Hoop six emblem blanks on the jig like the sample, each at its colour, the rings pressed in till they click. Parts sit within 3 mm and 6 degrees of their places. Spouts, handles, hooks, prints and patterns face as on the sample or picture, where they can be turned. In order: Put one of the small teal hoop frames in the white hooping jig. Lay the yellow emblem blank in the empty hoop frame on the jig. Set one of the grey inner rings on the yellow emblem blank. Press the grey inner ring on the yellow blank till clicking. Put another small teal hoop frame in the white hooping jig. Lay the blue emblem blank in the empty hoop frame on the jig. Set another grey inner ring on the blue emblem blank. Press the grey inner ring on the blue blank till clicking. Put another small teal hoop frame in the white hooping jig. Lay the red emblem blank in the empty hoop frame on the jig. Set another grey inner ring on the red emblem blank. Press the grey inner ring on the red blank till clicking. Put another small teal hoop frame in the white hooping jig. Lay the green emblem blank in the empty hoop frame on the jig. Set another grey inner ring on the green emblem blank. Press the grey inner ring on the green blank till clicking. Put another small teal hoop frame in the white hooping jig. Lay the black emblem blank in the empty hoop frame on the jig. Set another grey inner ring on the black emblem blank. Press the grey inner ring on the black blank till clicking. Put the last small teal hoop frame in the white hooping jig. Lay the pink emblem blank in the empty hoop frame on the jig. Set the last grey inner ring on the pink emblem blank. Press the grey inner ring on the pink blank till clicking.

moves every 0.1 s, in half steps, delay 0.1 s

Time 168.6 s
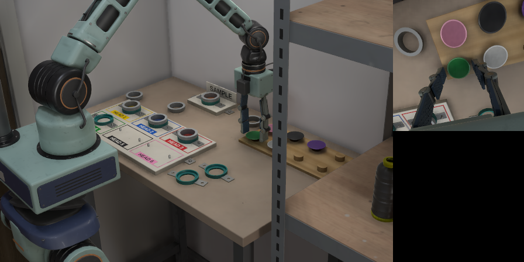C528 R527710644500600500566500425061e463584624

hold
hold
hold
R500496500
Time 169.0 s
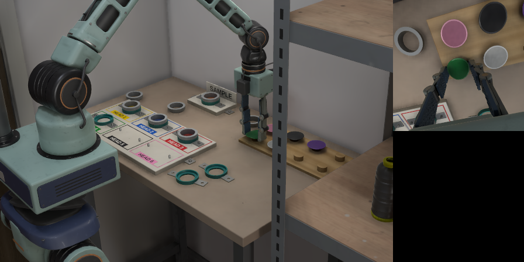C528 R527710644500600500566500425048e463584624

R492478502
R477460506
R441462513
R410472520500502500500
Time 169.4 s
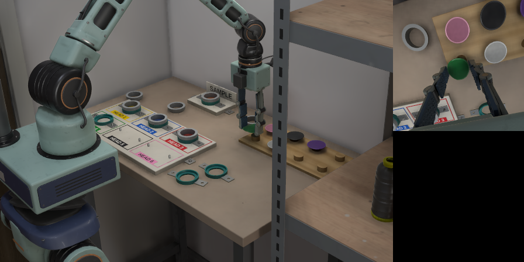C528 R524705645500600500566500425048e460581623

R393486524
R391496525
R389500527
R390500529
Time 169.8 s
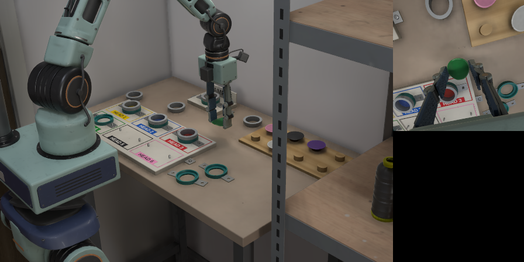C528 R501702650501600500566500425048e446572622

R390500529
R392500531
R391500533
R389500535e440488501
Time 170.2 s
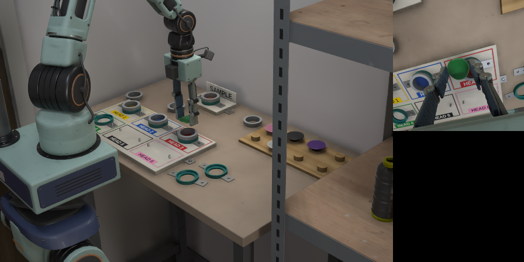C528 R477702657501600500566500425048e433566621

R394500536
R392500537
R394500536
R393500541
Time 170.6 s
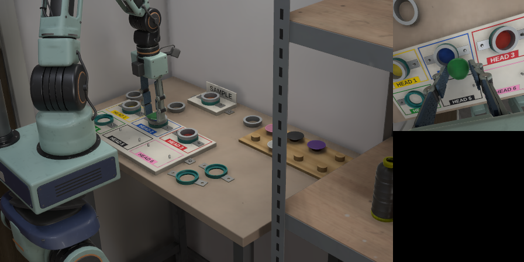C528 R453702665501600500566499425048e421564621

R391500543
R393500543
R394504545
R402510543
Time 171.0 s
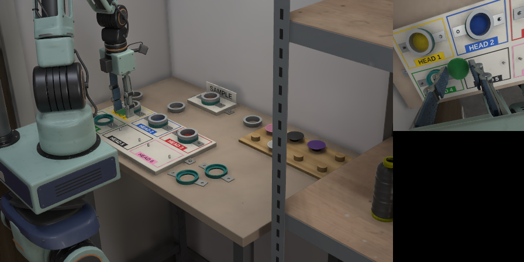C528 R430702674501600499566499425048e410565622

R422520533502502501500
R450528522
R478520510501500502500
hold
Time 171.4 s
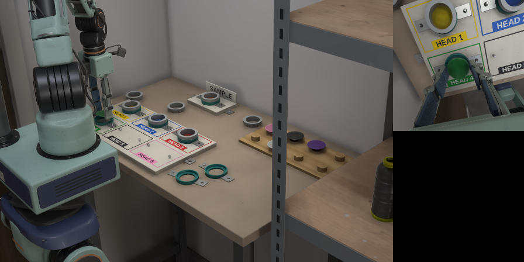C528 R415707680501600500565499424048e402568626

hold
hold
R502504501
R502506501
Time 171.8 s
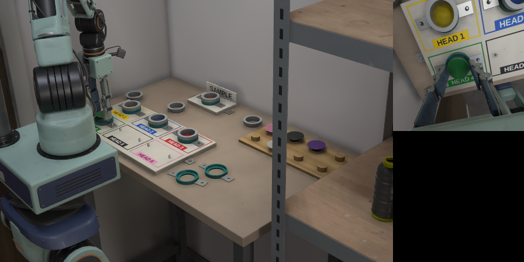C528 R415707680500600500565500424048e402569627

R502508501
R502506499
R502504499
R500502500500500500507
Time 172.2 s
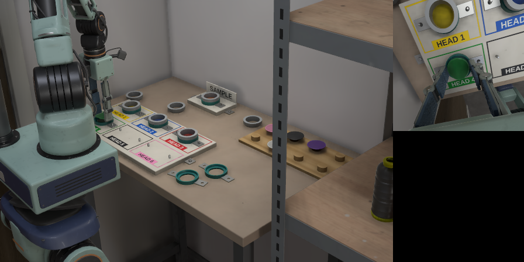C528 R416709681500600500565500424048e402570628

hold
R500500500
hold
R501496502
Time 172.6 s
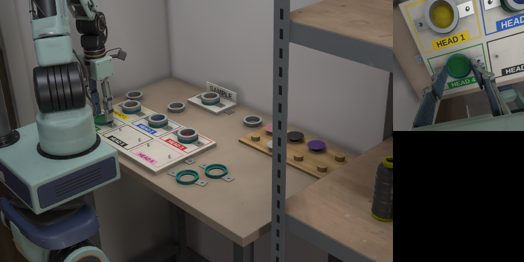C528 R416709681500600500565500424055e403570628

R504482509
R510468522500500500513
R520470553
R532480581e503526536
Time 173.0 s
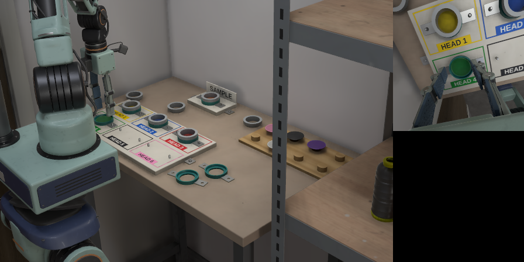C528 R417704684500600500565500424058e403569627

R538492596500498500500
R538498597
R540500597
R540502597
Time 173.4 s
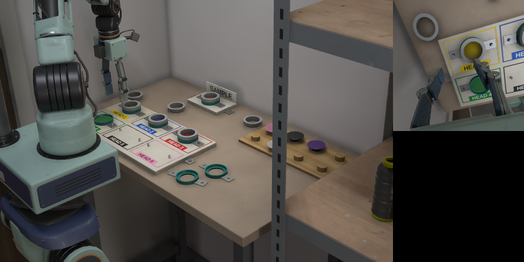C528 R425702705500600499566500425068e405576637

R538510596
R534516590
R525528564
R515534540
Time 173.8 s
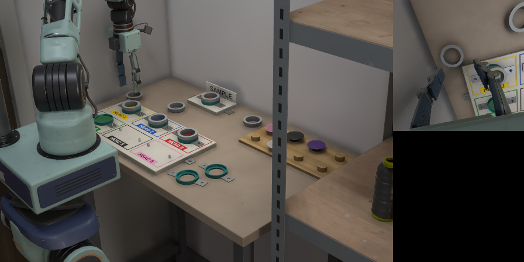C528 R433705724500600499566499425068e410591650

R507524517
R502508506
R500500500
hold
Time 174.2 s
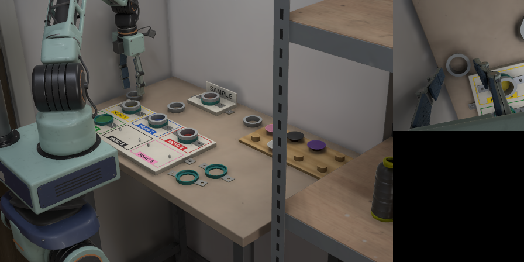C528 R435709728500600500566500425068e412597654

R500502500
R502510501
R502520501
R502522501
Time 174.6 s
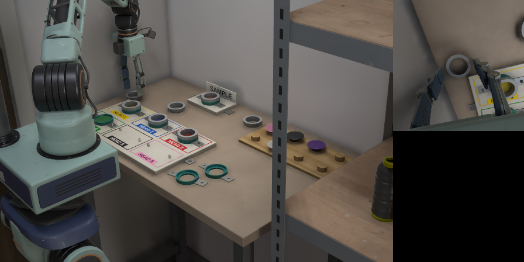C528 R435710728500600500566500425068e412597654

R501518502
hold
R500504500
R500502500500500500483
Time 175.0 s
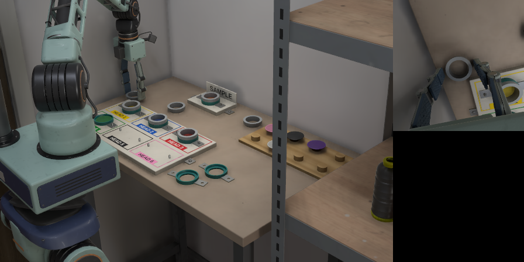C528 R435713728500600500566500425068e413599655

hold
hold
hold
hold
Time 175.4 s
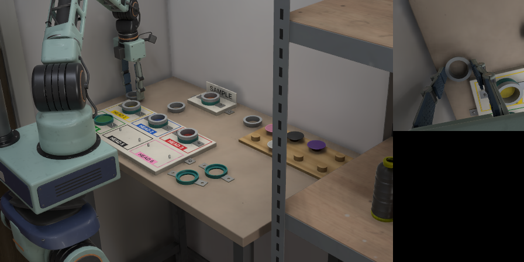C528 R435713728500600500566500425056e413599656

hold
R499496498
R499472498500502500500
R497446490500506500500
R486438464500516500500
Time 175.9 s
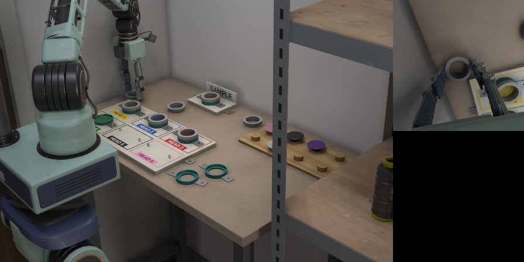C528 R435711728500600500565500424055e412598655

R472450435500524500500
R462468411500528500500e458428441
R459486399498530501500
R458496397498530499500
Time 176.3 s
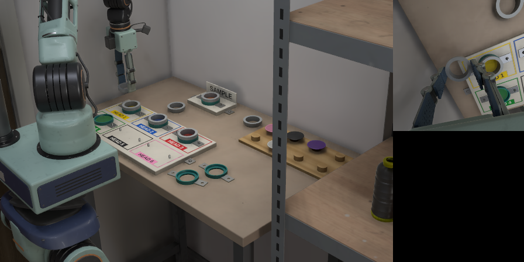C528 R430701715500600501552501415055e407583644

R458500395498530499500
R457504393498530501500
R459510401498528501500
R470522425498522501500
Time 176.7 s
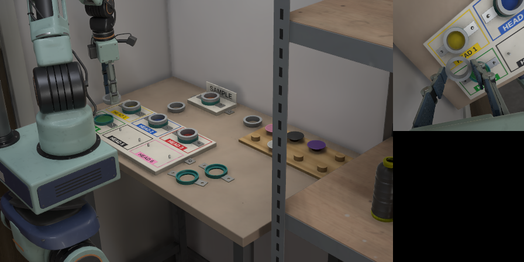C528 R420701692500600501532501405055e400571630

R478530450498516501500
R492522477
R498508494498502501500
hold
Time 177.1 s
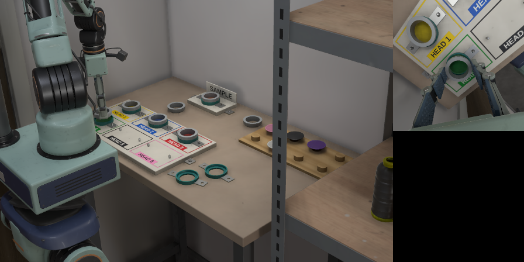C528 R416706681500600501520501402055e397569626

hold
R500504500
R500510500
R500512500
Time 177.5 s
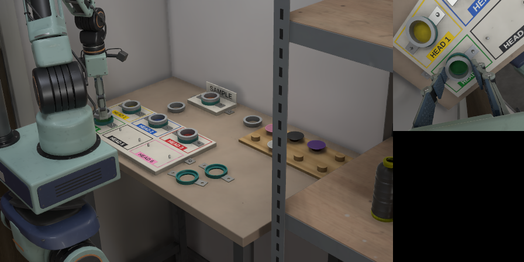C528 R416706681500600500520500402055e397569627

R500510500
R500508500
R500504500500500500510
R502502499500500500508
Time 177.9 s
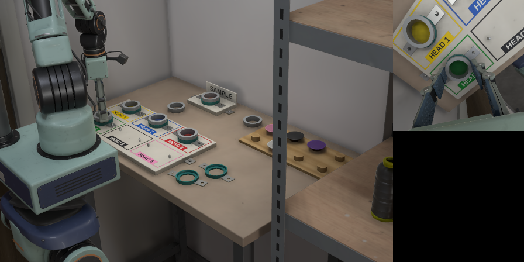C528 R416708681500600500520500402055e398570628

hold
R500500500
R500498500
R500488500
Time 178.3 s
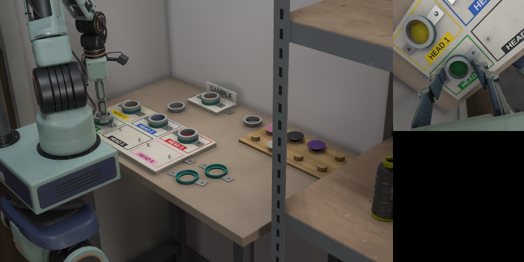C528 R416708681500600500520500402064e398570628

R500480500
R500484500
R498494501
hold
